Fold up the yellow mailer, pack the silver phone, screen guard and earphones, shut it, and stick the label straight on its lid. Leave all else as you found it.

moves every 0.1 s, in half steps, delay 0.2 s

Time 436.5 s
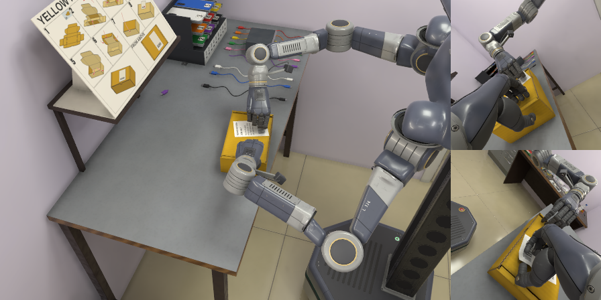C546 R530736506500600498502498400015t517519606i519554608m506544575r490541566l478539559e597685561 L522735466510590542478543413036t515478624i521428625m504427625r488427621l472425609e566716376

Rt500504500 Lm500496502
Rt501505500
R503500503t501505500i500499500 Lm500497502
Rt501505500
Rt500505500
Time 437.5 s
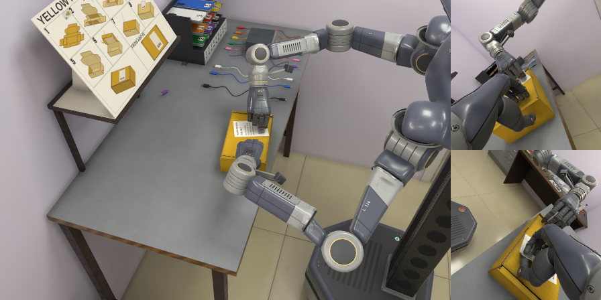C546 R530736506500600498502498400001t518532607i519551608m506543574r490541566l478539559e597685561 L522735466510590542478543413036t515478624i521428625m504427625r488427621l472425609e566716376

Rt500502500 Lm500498502
Rt501503498i501496498m501500499
Rt501505496i502493495m501500497r500500497l501500497 Lm500499502
Rt501508495i502490494
R503500505m500500497
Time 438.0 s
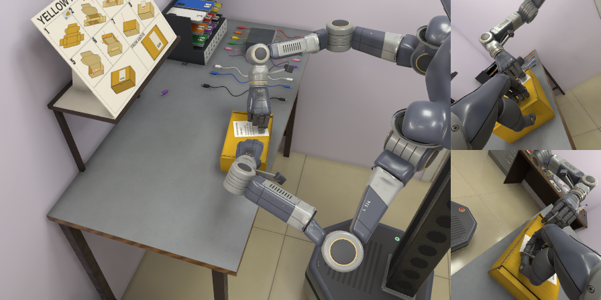C546 R530736506500600498502498400000t518536607i519552608m506543574r490541566l478539559e597685561 L522735466510590542478543413036t515478624i521428625m504427626r488427621l472425609e566716376

Rt501510495i500489493m500500497r500500497l501500498 Lm500500501
Rt502512494i502488492m500500497l500500498
Rt502512493m500500497r500500497l500500498 Lm500502500
R501496504t502513493i503487491m500500497r499500497l500500498
R501494504t502513493m500500497l500501498 Lm500503500
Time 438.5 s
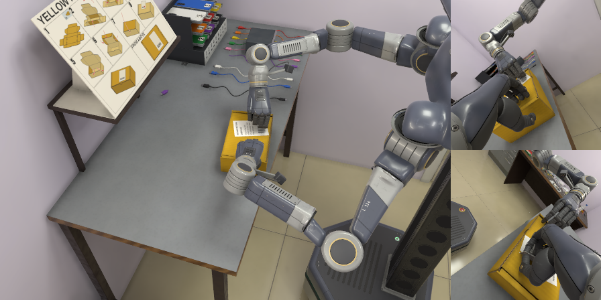C546 R530736506500600498503498400000t517537606i519550607m507544570r491540561l479539555e597685561 L522735466510590542478543413037t515478624i521428625m504425626r488427621l472425609e566716376

R501492502m500500497r500501497l500501498 Lm500504500
Ri503487490m500500497r500501498l500501498 Lm501505500
R502490501
R502488501i503487489m500501498r500501499l500501499 Lm501506500
R504488501502500501500
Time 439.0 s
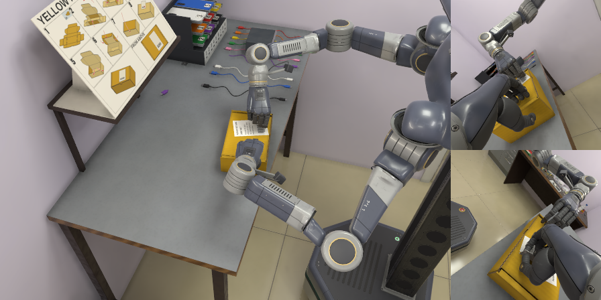C546 R530736506500600498502498400000t517538606i519550608m507545565r490541557l478540552e597684561 L522735466510590542478543413037t515478624i521428625m504425626r488427621l472425609e566716376

R504488501 Lm500506499
R503488503r499501499 Lm500506499
R501488502 Lm500507499
hold
R503494503 Lm500507500
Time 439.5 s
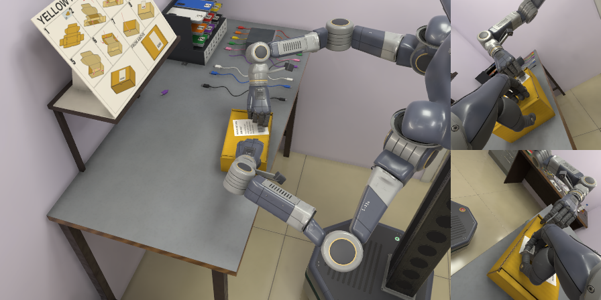C546 R530734506500600499503499400000t517539606i519550608m507545563r490542556l478541551e597683561 L522735466510590543478544413037t515478624i521428625m504426625r488427621l472425609e566716376

Lm500507500
hold
Lm500508500
R503498503e498496499
R503502505e498496499
R503504505 Lm500509499
R501502502
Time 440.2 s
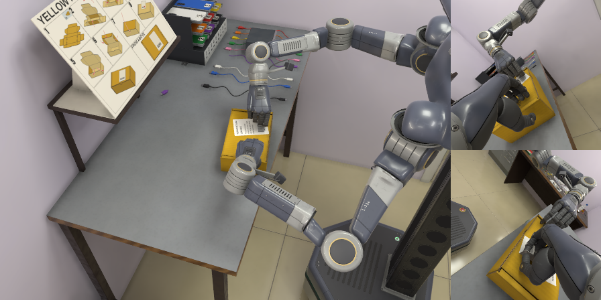C546 R530734506500600499503499400000t517539606i519550608m507545563r489542556l478541551e597683561 L522735466510590543477544413037t515478624i521428625m504426626r488427621l472425609e566716376

R501504502
R501504502 L502508499m500510498
R502502501 L502496499
L501480498m501511497
L500470500496500501500
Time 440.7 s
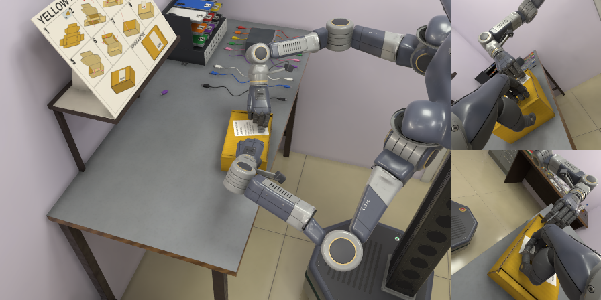C546 R530736507500600498502498400000t517539606i520550608m507545563r489542556l478541551e597684561 L522735466510590542477543413036t515478624i521428625m503427626r488427621l472425609e566716376

L502468507491500502500m500496500e478468496
L502472515482498503500m500492501
L500478521476498505500
L499484525471498508500m500496501
L497488526466498509500
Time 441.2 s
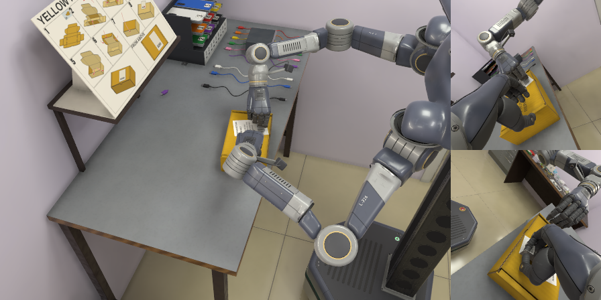C546 R530736507500600499502499400000t517538606i520550608m507545563r489542556l478541551e597684562 L522728468509594532478534409035t515478624i521428625m504430625r488427621l472425609e561709375

L498488529466498509500e450430527
L498488529466498509500
L499490527469498508500
L499492525471498508500
L498500520477498506500
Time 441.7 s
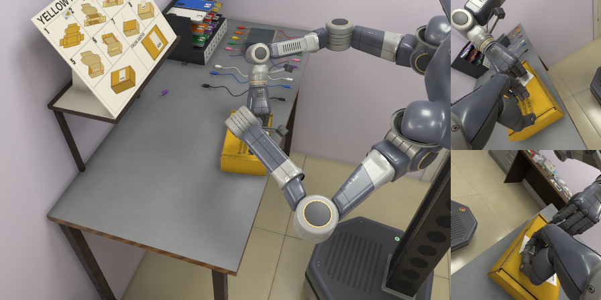C546 R530736507500600499502499400000t517538606i520550608m507545563r489542556l478541551e597684561 L520726474501600501478501403036t515478624i521428625m504428625r488427621l472425609e549692382

L499510516486498504500
L502518513
L504522509
Rt503512494r500501500 L503522505500502500500
L501518502e499506504
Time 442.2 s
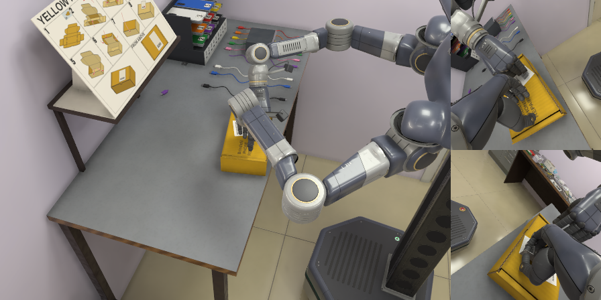C546 R530736507500600499502499400000t517538606i520550608m507545563r489542556l478541551e597684561 L519728478497599486479486403036t515478624i521428625m504428625r488427621l472425609e542684390

L501516502500500500500e499504502
L502514501e499504502
L502516499
L503520497i501499501
L501520496i501498502m500497502
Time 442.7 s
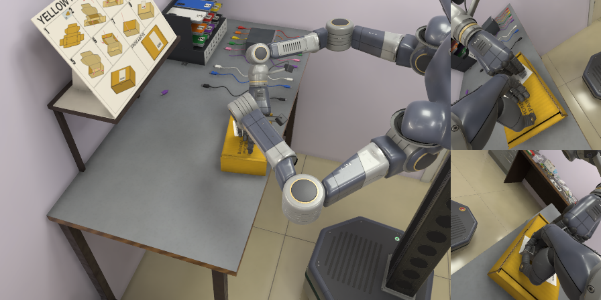C546 R530736507500600499502499400000t517538606i520549608m507545563r490543556l478541551e597684561 L519732479497599487479487403034t515478624i521429624m504430624r488427621l472425609e542686391

L502520494i501496502m500495502
hold
Li500494502m499494502
Lm499493502
R502496501 Li500493502m499492502
R502494501 Li501492502
R502492501i503486488 Li501492502m500492502
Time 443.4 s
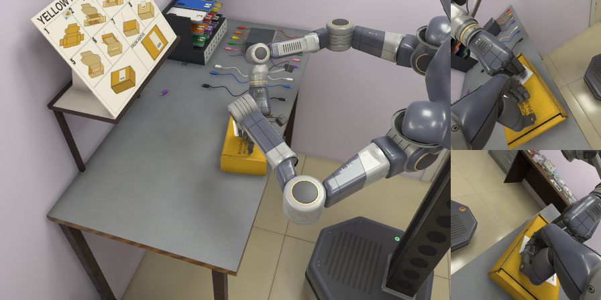C546 R530736507500600499502499400000t517538606i520549608m507545563r490543556l478541551e597684561 L519732480497599489479488403033t515478624i521431625m504430624r488427621l472425609e542687391

R502488501 Li501491502
R502486501
R502486501 Li501490502m500492502
R502486501 Lm500492503
R502486501
Li500490502
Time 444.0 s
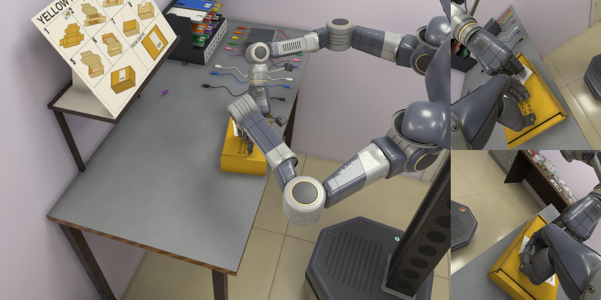C546 R530735506500600499503499400000t517538607i520549608m507545563r490543556l478541551e596683561 L519732479497599489479489403034t515478624i521430625m504428625r488427621l472425609e543687390

Li500489502
Rt504513492i503487489
hold
Li500489502
R507492504 L506524502 B501500502
R512492508498502499500 L509524505494502500500i500488502m500493503 B503500505
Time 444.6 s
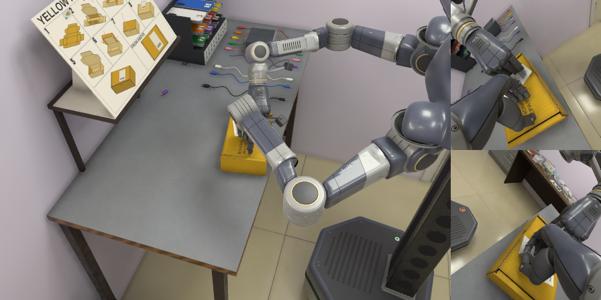C546 R530734506500600499503499400000t517538607i520549608m507545563r490543556l478541551e596683561 L519732479497599489479489403035t515478624i521429625m504428625r488427621l472425609e543687390

R518492511498504499500 L514524508494504500500i500488501 B505499508
R521492514500506500500 L517524513494506500500i500488501 B507499511
R526492518500506500500e525490530 L520524516494506500500i500487501 B508499514
R529492521500508500500 L524524519494506500500 B510499517
R533492522500508500500 L527524520494508500500i500486501 B511499519
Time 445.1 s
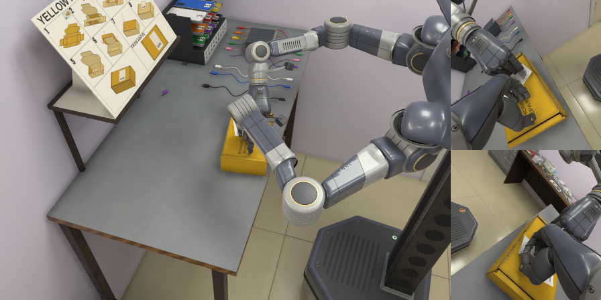C546 R530734506500600499502499400000t518538607i520549608m507545563r490543556l478541551e595684564 L519732479497599489479489403034t515478624i521430626m504428625r488427621l472425609e542687390

R537494523500508500500 L529524523494510500500 B512499520
R538494526500508500500 L531524523494508500500i500485500 B512499521
R538494526500510500500 L531524523494508500500 B513499521
R538494526498510499500 L531524523494508500500e489498522 B513499521
R536494525498508499500 L529522523494508500500 B512499521
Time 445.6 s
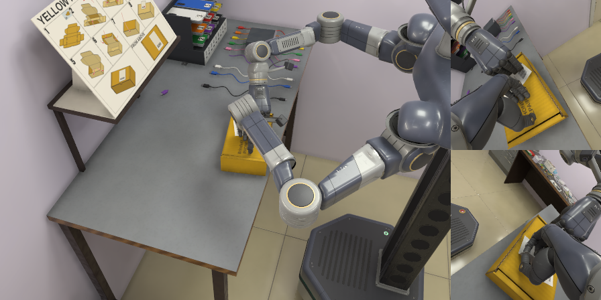C546 R530734506500600499503499400000t518538607i520549608m507545563r490543556l478541551e591683573 L519732479497599489479489403035t515478624i521428625m504428625r488427621l472425609e540687390

R534494525500508500500e537494531 L527522522494508500500 B511499520
R531494522500508500500e533490528 L525522520494508500500m499493503 B511500518
R528494519500506500500 L522522517494506500500 B510500516
R523494515500506500500 L517522513494504498500 B508499513
R518496511 L512522510494504498500 B506499510
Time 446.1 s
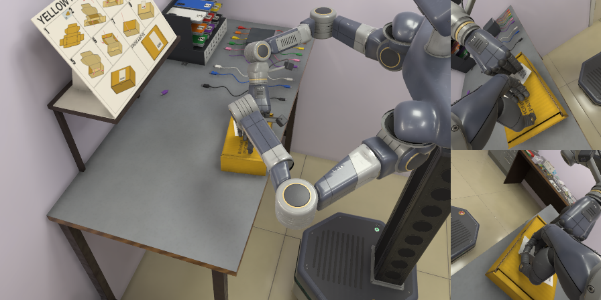C546 R530734506500600498502498400000t518538607i520549608m507545563r490543556l478541551e586683581 L519732479497599489479488403036t515478624i521427625m504427625r488427621l472425609e538686388

R512496508500502500500 L508522507494502500500i500489502 B504500507
R507496506500502500500 L506522502 B502500504
hold
R502496501 Lm499493503
L501524498i500490501
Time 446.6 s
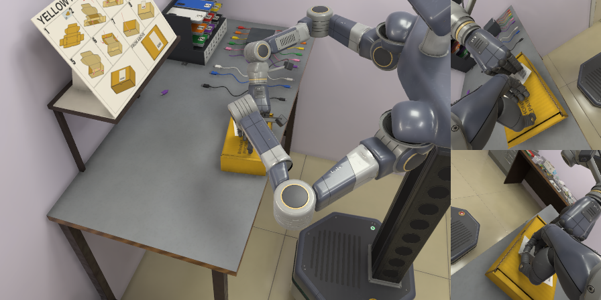C546 R530733506500600498502498400000t518538607i520549608m507545563r490543556l478541551e583683583 L519731479497599489479489403037t515478624i521426625m504427625r488427621l472425609e537687388

Lm499494503
Rt503514491i503488490
Li500490501
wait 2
R499498502500500494500 L500500500500500500500
R498496501501500490500 Li501490502
R496492499501500488500 Li501499500
R499490498500500487500 Li500507499m500495501
R499490498500500487500 Li500508499
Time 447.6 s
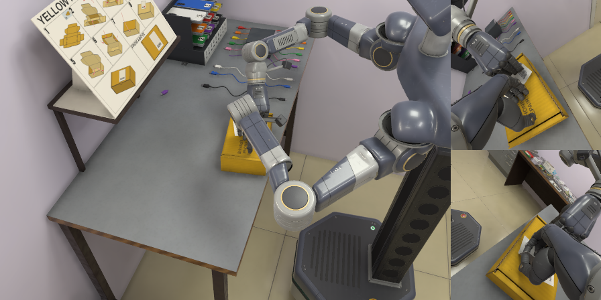C546 R529733507504600498502498400000t518538607i519549608m507545563r490543556l478541551e582683582 L519731480498599490479490403042t515478624i521418627m503426627r488427621l472425609e537687388

R498492499501500488500 Li500509499m500496501
R496492499501500488500 Li500504499
R496490499501500488500 Lm501496501
R498490499501500488500
R498492499501500490500 Lm501496500
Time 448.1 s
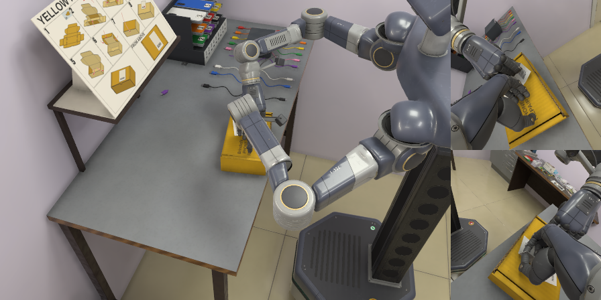C546 R529732506517599499502498400000t518538607i519549608m507545563r490543556l478541551e578683579 L519731480497599490479489403036t515479624i521428625m503426626r488427621l472425609e537687388

R498494501500500494500 Lm501496501
hold
hold
R502496499 L505508497m500497501
L505512497
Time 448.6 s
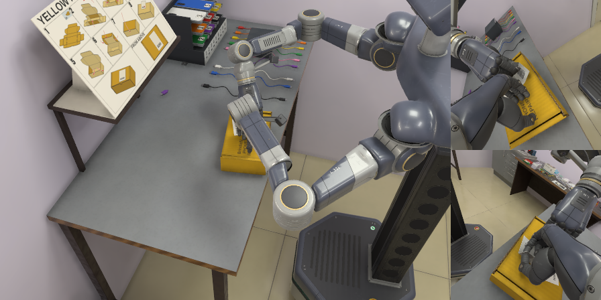C546 R528731506524597499502498400000t518538607i519549608m507545563r490543556l478541551e575683576 L519731480497599490479489403036t515479624i521428625m504426625r488427621l472425609e537687388

L505516497m500498502
L505518497i500499501
L504520495
L504524495
Rt502516490i503486489 L502526492i500497501
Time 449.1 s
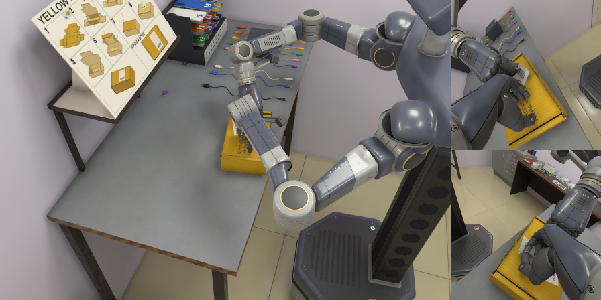C546 R528731506524597499502498400000t518538607i519549608m507545563r490543556l478541551e575683576 L519731480497600491479490403035t515479624i521430624m504428624r488427621l472425609e537688388

L502528492i500496502
L501528490i500495502m500495503
Li500494502
L501528490i500493501m500493503
hold
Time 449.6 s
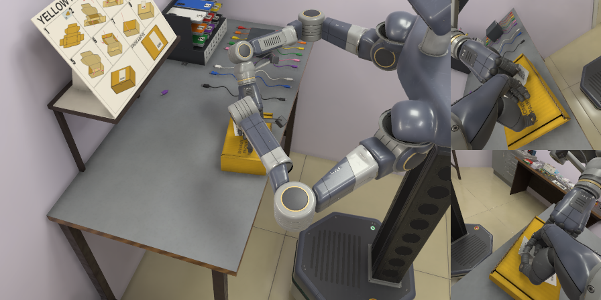C546 R528731506524597499502498400000t518538608i520549608m507545563r490543556l478541551e575683576 L519732481497600492479492403033t515478624i521431625m504430625r488427621l472425609e537689388

Li500492501
R501492498501500496500 Li499491502
R498490499500500494500 Lm500492503
R498488499500500494500 Li499490502m501492504
R499488498500500494500e490490491
R499488498500500492500e487486488 Li500490502
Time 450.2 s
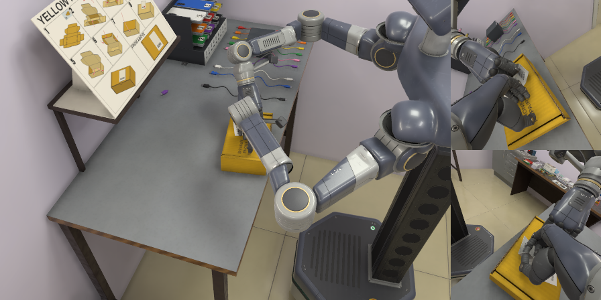C546 R528731507527596499502498400000t518538608i520549609m507545563r490543556l478541551e574683575 L519732481497600493479492403034t515478624i521430625m504429624r488427621l472425609e537689388

R498488499502500492500e489490488 Li500490502
R498488499502500494500t504517489 Li499489502m500492504
R498486499500500494500
R498486499500500494500 Li499488502
R498486499500500494500
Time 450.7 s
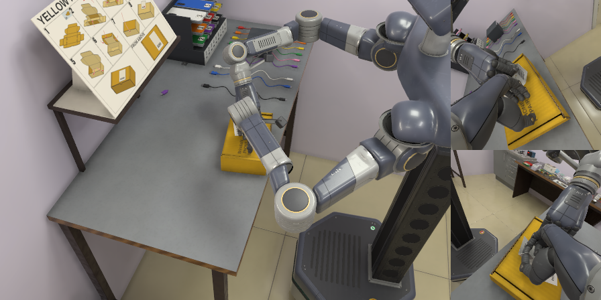C546 R528730506533594499502499400000t517538608i520549609m507545563r490543556l478541551e572682573 L519732480497600493479492403035t515478624i521430625m504428625r488427621l472425609e537689387

R498488499
Li499487502
hold
Li499487501
Rt506519486i504485487
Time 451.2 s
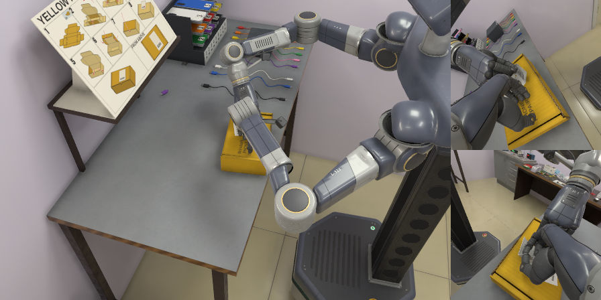C546 R528729506537593499501498400000t516538608i520549609m507545563r490543556l478541551e571682571 L519732480497600493479492403035t515478624i521430626m504428625r488427621l472425609e537689387

Rt506521484i504483485 L502532494i500486500
Rt506521483i505482484 L502534494i500486501
Rt506522483 L502536494
L502536494m501492504
R498492499 Li499485501
R498490499
R498488499 Li499484501
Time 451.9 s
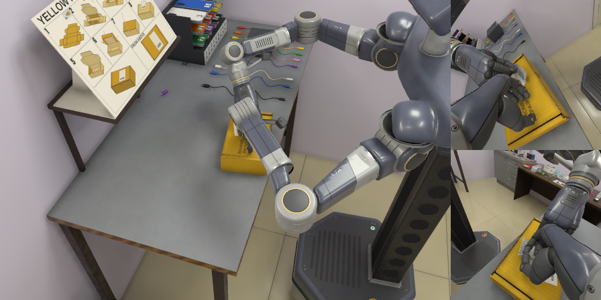C546 R528729506537593499501498400000t517538608i519549609m507545563r490543556l478541551e571682571 L519732480497600493479493402035t515478624i521430625m504428625r488427621l472425609e538689387

R497488497 Li499484502
R497486497 Lm500491504
Li499484502m500490504
R499486498t504522484i505482482
R497484497
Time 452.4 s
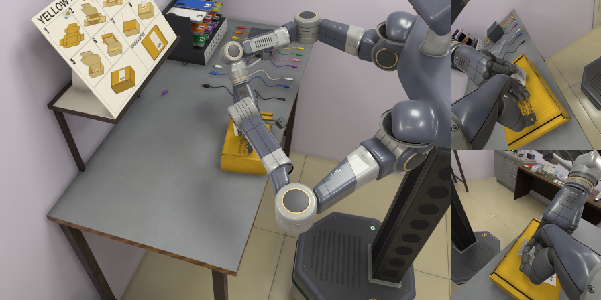C546 R527729506537593499501499400000t517538608i519549610m507545563r490543556l478541551e570682571 L519732480497600493479493402035t515478624i521429625m504428625r488427621l472425609e538689387

Li500483502m500490505
hold
L502538494
hold
Lm500490504
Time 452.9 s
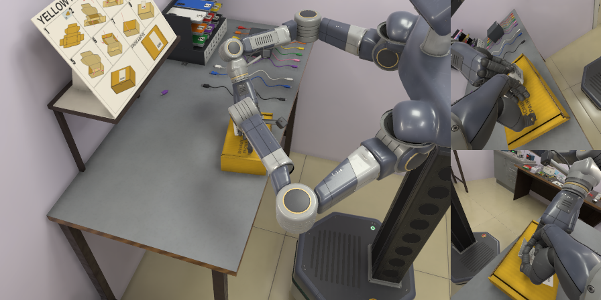C546 R527726506537593499501498400000t516538608i519549609m507545563r490543556l478541551e570680570 L519732480497600493479493402035t515478624i521428625m504428625r488427621l472425609e538689387

R496502501
R492500500
R488498499
R485498500 Li500483501
R485498500
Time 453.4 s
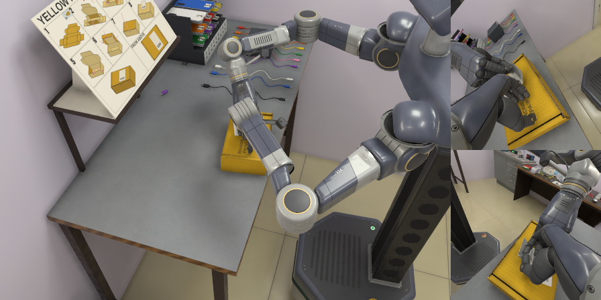C546 R526725506537593499502498400000t516538608i519549609m507545563r490543556l478541551e569680570 L519732480497600494479493402035t515478624i521428625m504428625r488427621l472425609e538689387

R488498499 Li500482501
R488498499
R490498499
R492498500 Li501482501
R495500503
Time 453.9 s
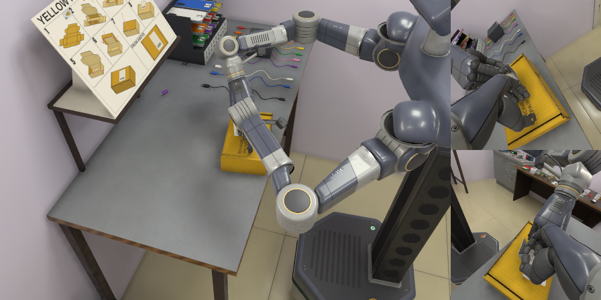C546 R523723505537593499502498400000t517538608i519549609m507545563r490543556l478541551e567679567 L519732480497600494479493402035t515478624i521428625m504428625r488427621l472425609e538689387

R496498505
R496496505i504482484
R495494503
R496494501 Lm500490503
R498496501
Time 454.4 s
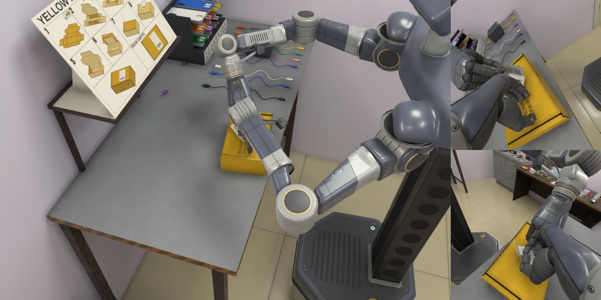C546 R522722505537593499501498400000t517538608i520549609m507545563r490543556l478541551e567679567 L519732480497600494479493402036t515478624i521428626m504427625r488427621l472425609e538689387

R498496501
Lm499491503
hold
R499500502
hold
